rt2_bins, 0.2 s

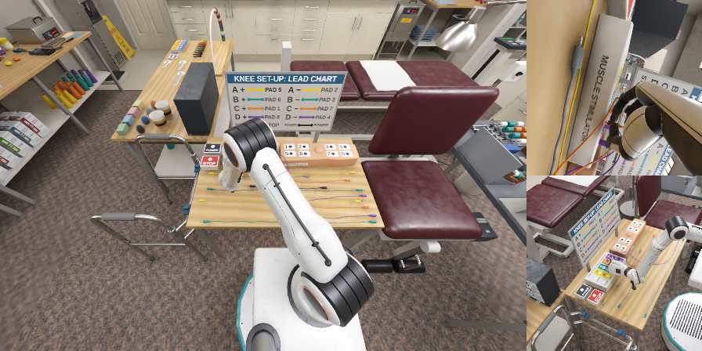R 707 172 82, 48 -79 -38, 86 50 6, 0, tips 24 54 155, 30 79 158, 9 63 91, -15 60 81, -31 59 73. Base. Head 0 54. Camera 14 158 864, 58 0 -81, 0 -100 0

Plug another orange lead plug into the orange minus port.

0 128 128 128 128 128 128 252 127 115 133 126 141 133 128 126 135 128 126 133 128 127 133 128 128 128 128 128
